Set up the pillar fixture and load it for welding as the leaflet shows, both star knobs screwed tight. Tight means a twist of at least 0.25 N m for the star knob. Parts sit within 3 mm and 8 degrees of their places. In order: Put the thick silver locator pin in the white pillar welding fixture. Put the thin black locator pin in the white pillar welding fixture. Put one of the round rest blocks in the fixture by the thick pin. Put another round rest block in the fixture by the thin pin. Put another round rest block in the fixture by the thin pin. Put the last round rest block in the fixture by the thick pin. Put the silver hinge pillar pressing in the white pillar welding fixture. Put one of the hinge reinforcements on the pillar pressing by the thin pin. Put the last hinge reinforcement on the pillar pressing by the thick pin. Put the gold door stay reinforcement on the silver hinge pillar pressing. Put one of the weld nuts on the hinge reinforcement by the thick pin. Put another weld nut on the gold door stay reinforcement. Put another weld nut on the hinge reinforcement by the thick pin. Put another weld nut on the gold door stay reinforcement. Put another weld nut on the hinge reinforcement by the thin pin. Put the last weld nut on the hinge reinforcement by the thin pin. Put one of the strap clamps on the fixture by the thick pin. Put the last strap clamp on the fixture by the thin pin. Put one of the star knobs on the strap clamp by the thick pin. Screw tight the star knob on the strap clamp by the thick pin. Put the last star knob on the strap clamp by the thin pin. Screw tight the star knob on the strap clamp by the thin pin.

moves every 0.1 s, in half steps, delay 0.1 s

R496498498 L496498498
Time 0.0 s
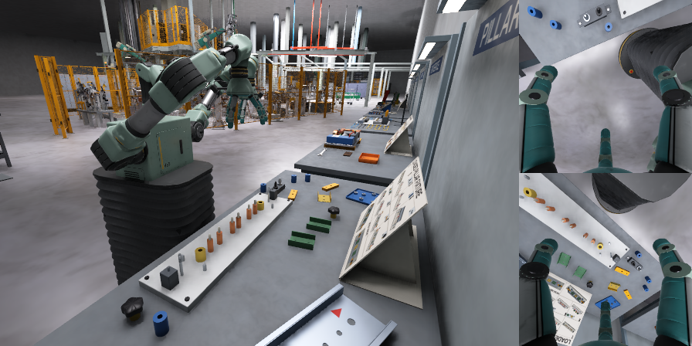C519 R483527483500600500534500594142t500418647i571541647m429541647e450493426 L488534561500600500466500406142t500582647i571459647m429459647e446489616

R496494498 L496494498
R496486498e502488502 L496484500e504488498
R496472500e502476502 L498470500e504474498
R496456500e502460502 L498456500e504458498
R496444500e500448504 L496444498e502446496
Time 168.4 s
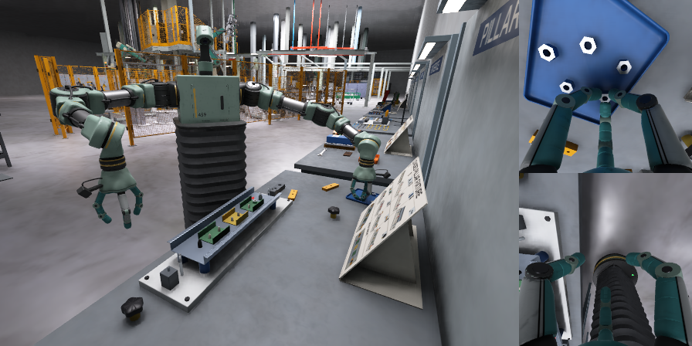C519 R404586410500600500439500579069t500458647i537521647m463521646e352510456 L616615510499600500526500403011t500513646i513493646m489493646e577529563

hold
L498494502i487507493
L496474502
L494446500
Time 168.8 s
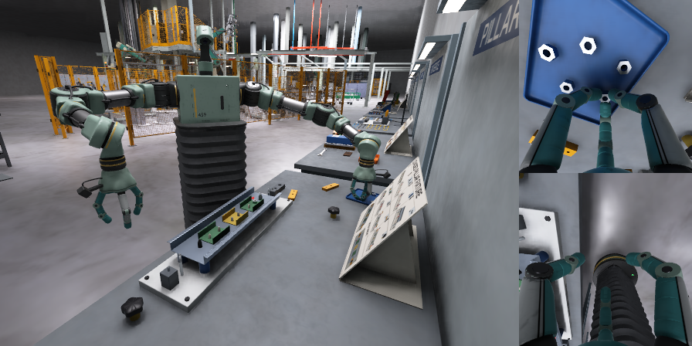C519 R404586410500600500439500579069t500458647i537521647m463521646e352510456 L616613510499600500526500403011t500513646i513493646m489494646e578529564

L484406495500502498500
L467380485500506498500
L432376471500512500500
L397390454500518500500
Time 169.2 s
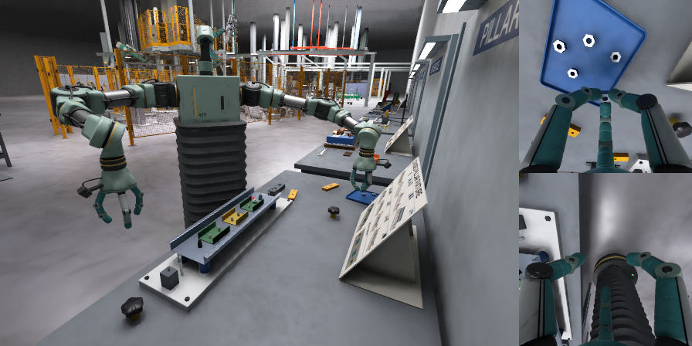C519 R404585410500600500439500579069t500458647i537521647m463521646e352510456 L612598508500600500523500403011t500513646i513493646m489494646e580520569

L366426439502522502500
L349456430502524500500
L339482425502526502500
L337492425500526500500
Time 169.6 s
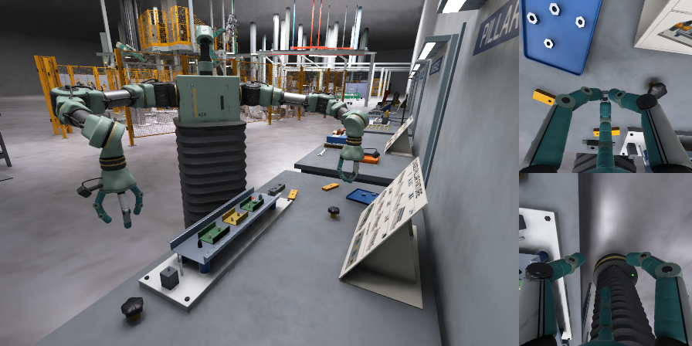C519 R404586410500600500439500579069t500458647i537521647m463521646e352510456 L589588497500600500510500401011t500513646i512493646m489494646e580517566

L337496425500526502500
L337496425500526500500
L337496425500526502500
L339496425500526500500
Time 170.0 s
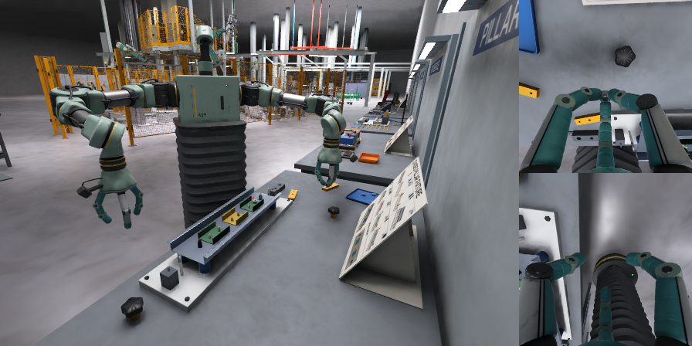C519 R404586410500600500439500579069t500458647i537521647m463521646e352510456 L563588484500600500495500400011t500513646i512493646m489494646e577519552

L339496427500526502500
L339496427500526502500
L339496427498528502500
L339496425498526500500
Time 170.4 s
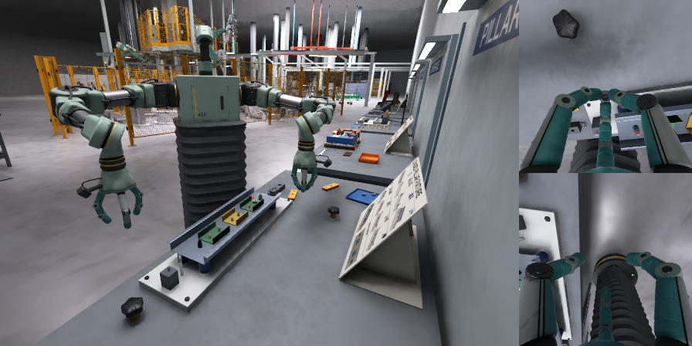C519 R404586410500600500439500579069t500458647i537521647m463521646e352510456 L533588469500600500478500402011t500513646i512493646m489494646e568521533

L339498425498526500500
L339498425500526500500
L339498427500526500500
L343498427500526500500e376508394
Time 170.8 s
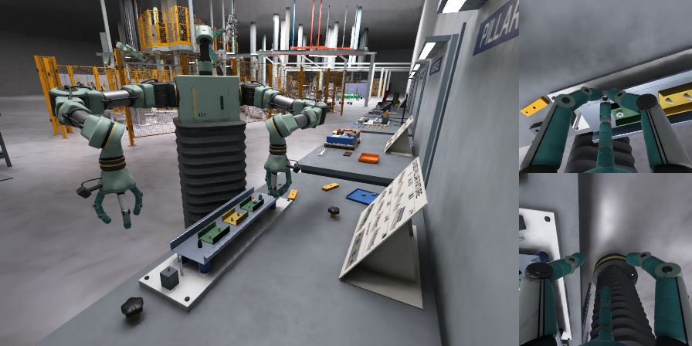C519 R404586410500600500439500579069t500458647i537521647m463521646e352510456 L507588456500600501464501407011t500513646i512493646m489494646e552522514

L353504432498524502500e375512408
L368510441498522502500e382514424
L401516458498518502500e402516444
L432518472498512500500
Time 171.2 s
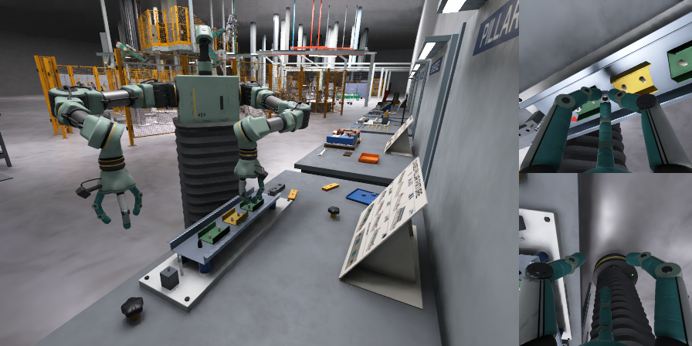C519 R404586410500600500439500579069t500458647i537521647m463521646e352510456 L487590447500600501454500411011t500513646i512493646m489494646e533524500

L465518485
L482514495
L496508500
L500504502
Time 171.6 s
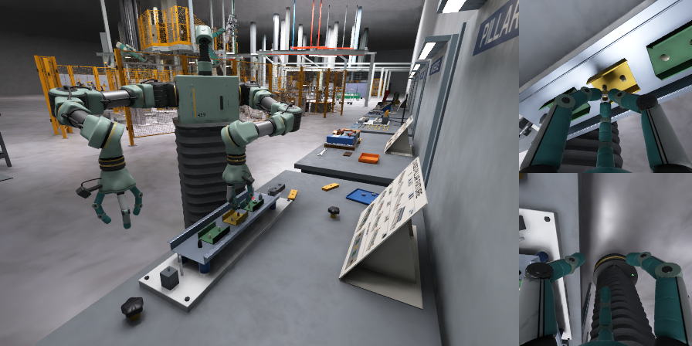C519 R404586410500600500439500579069t500458647i537521647m463521646e352510456 L482593445500600500451500413011t500513646i512493646m489494646e528526498

hold
hold
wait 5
L504498504
L506498504
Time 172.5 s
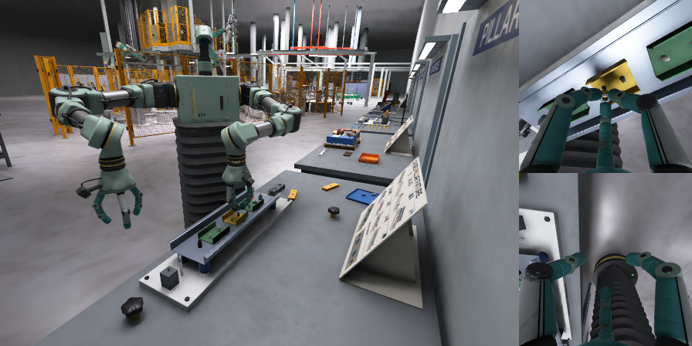C519 R404586410500600500439500579069t500458647i537521647m463521646e352510456 L482593444500600500451500413011t500513646i512493646m489494646e528526498

hold
hold
hold
hold
L502500504
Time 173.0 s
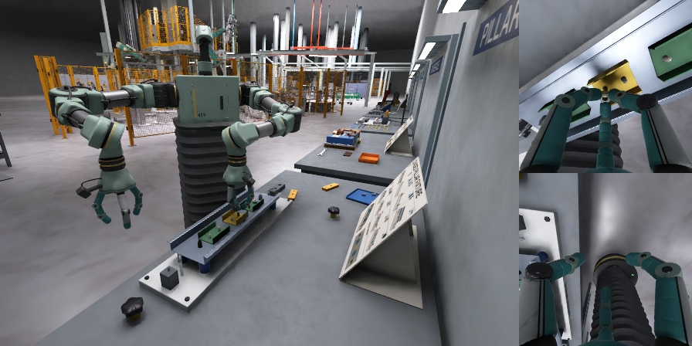C519 R404586410500600500439500579069t500458647i537521647m463521646e352510456 L483593445500600500451500413011t500513646i512493646m489494646e529526498

L502504504502502500500
L502508506
L502510504
L502512504500500502500
L502512504
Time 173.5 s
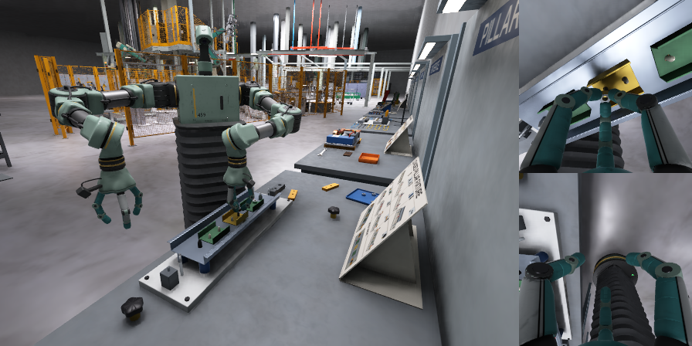C519 R404586410500600500439500579069t500458647i537521647m463521646e352510456 L483595445500600501451501413011t500513646i512493646m489494646e528527498

L502512504
L502510504
L500508502
hold
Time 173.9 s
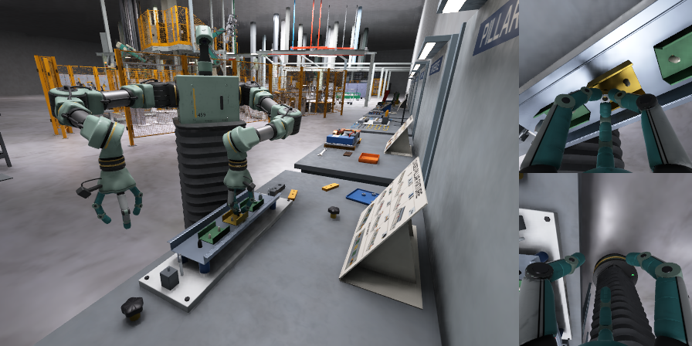C519 R404586410500600500439500579069t500458647i537521647m463521646e352510456 L483597445499600501451500413011t500513646i512493646m489494646e528528499

hold
hold
L504498504t500492496i490507494m511505494
Lt500496499i496503498m505502498
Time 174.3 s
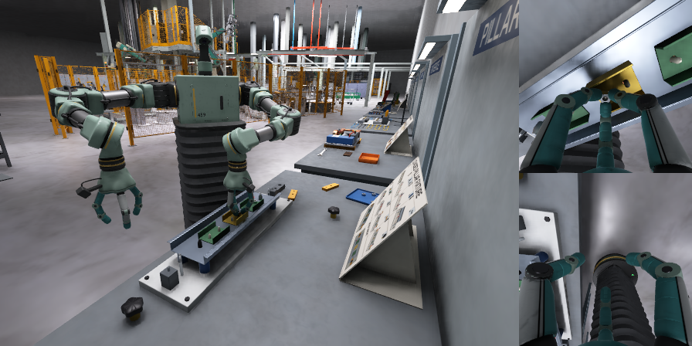C519 R404586410500600500439500579069t500458647i537521647m463521646e352510456 L483598445499600501451500413011t500513646i512493646m488494646e528529499

Lt500501500i501500500m499500500
Lt500502500i502499500m499499500
Lt500502499i503498500m498498500
Lt500502499i503498500m497498500
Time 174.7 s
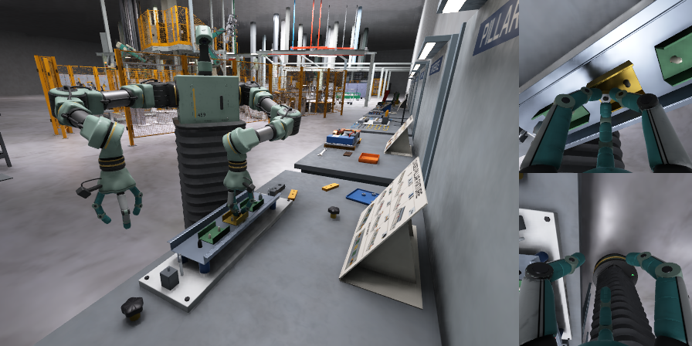C519 R404586410500600500439500579069t500458647i537521647m463521646e352510456 L483598445499600501451500413014t500516647i513493646m487493646e528529499

Li504498501
Li504497501
Li505497501
Li506497502m497498501
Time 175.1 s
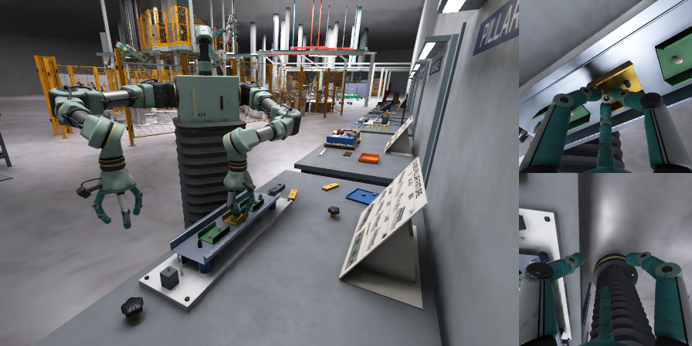C519 R404586410500600500439500579069t500458647i537521647m463521646e352510456 L483598445499600501451500413016t500518646i513492644m487493646e528529499

L502496502
L504480504i507497503m496498501
L507460507m496498501
L536448523500496500500i506498502
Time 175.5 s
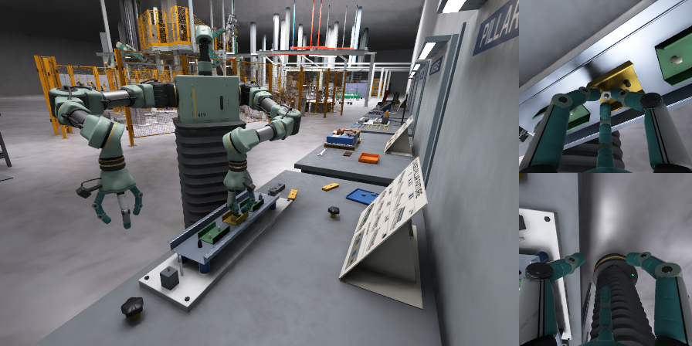C519 R404586410500600500439500579069t500458647i537521647m463521646e352510456 L483597445499600501451500413021t500518646i516490646m484491646e529527499

L573448542500494500500i501500500m499500500
L613462563500492500500t500501501i498501500m501500500
L638476577500490500500m501500500e620488580
L650488584500490500500e619496594
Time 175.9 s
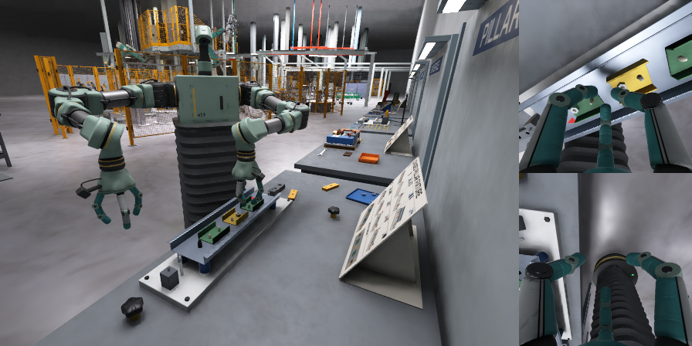C519 R404586410500600500439500579069t500458647i537521647m463521646e352510456 L495589451499600501454500411023t500518646i518489647m483490647e544523507

L652494586500488500500i499501500e612500603
L652498584500488500500
L650498584500488500500
L650498584502488498500
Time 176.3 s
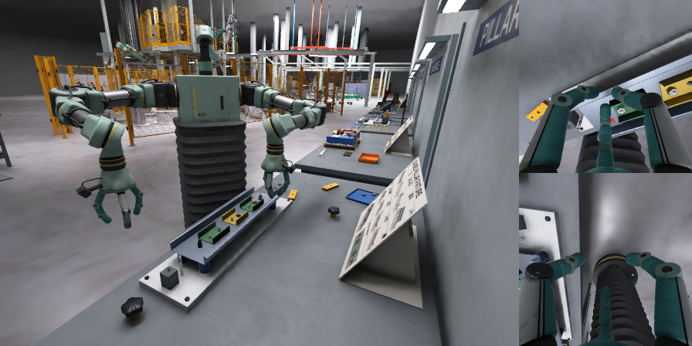C519 R404586410500600500439500579069t500458647i537521647m463521646e352510456 L520588465499600500460500408022t500519647i517490647m484490647e563522525

L650498584502488498500
L652498584502488498500
L652498584500490500500
L652498586500490500500
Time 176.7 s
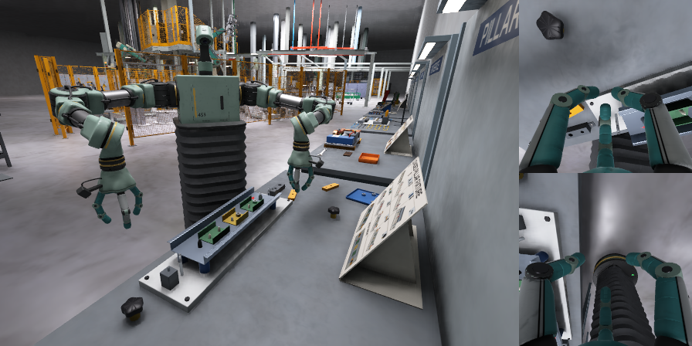C519 R404586410500600500439500579069t500458647i537521647m463521646e352510456 L548589480500600501467501406022t500519647i517490647m484490647e574519545

L652498584500490500500
L650498584500488500500
L650498582500488498500
L650498584500488498500
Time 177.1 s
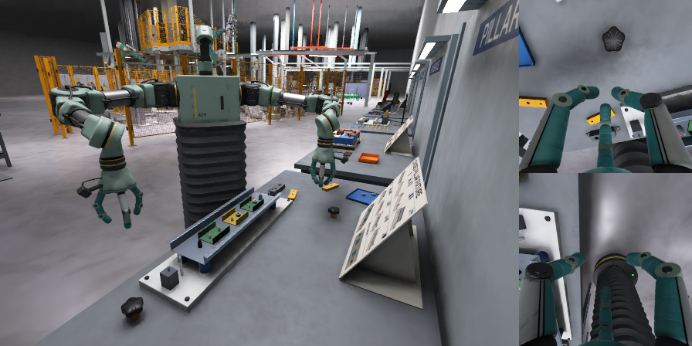C519 R404586410500600500439500579069t500458647i537521647m463521646e352510456 L573589494499600500473500404022t500519647i517490647m484490647e580516563

L650498584500488498500
L650498584500488500500
L648498584500488500500
L648510582498490498500
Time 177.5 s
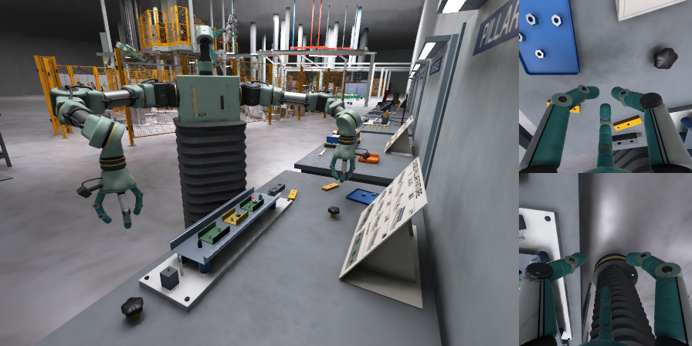C519 R404586410500600500439500579069t500458647i537521647m463521646e352510456 L598589508499600500479500402022t500519647i517490647m484490647e581515575

L644524582500490498500
L625548570500490498500
L600568556500492498500
L563572537
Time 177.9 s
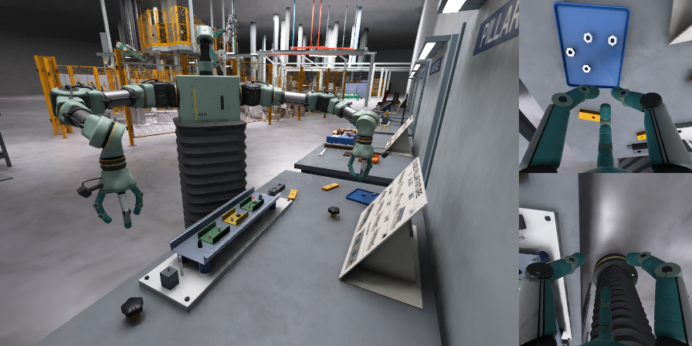C519 R404585410500600500439500579069t500458647i537521647m463521646e352510456 L618594519499600500484500401022t500519647i517490647m484490647e581517576

L532562521
L511542509
L502526504
L498512502
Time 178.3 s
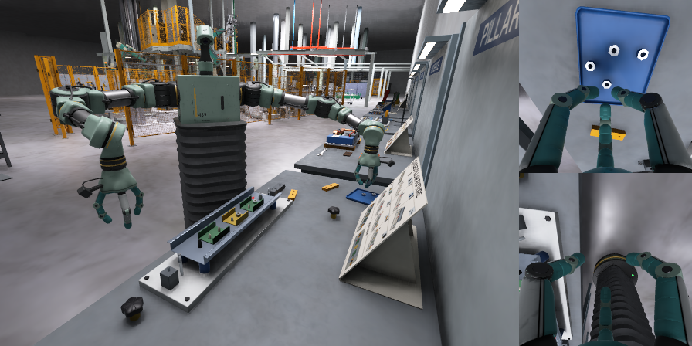C519 R404586410500600500439500579069t500458647i537521647m463521646e352510456 L625605522500600500486500401022t500519647i517491647m484490647e580522573

hold
L496498500500498500500
hold
hold
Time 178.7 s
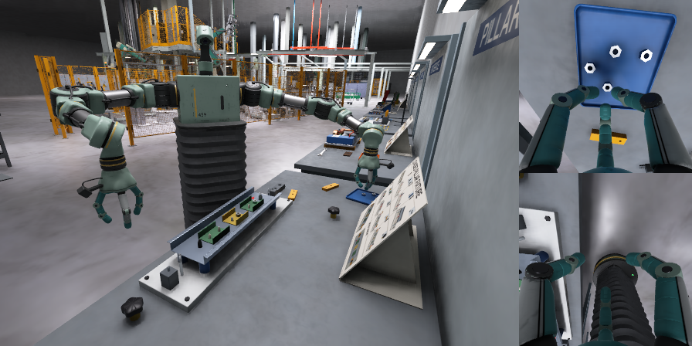C519 R404586410500600500439500579069t500458647i537521647m463521646e352510456 L625606522500600500486500401022t500519647i517491647m484490647e580522572

L498496502
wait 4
L494496502
L492496499
hold
